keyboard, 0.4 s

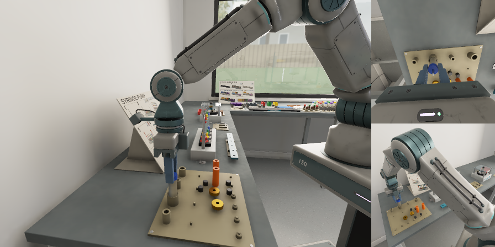R -38 246 405, 1 100 0, 17 0 99, 25. Camera 338, 0 26 96, 100 1 0

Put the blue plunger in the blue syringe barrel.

> r42 x25
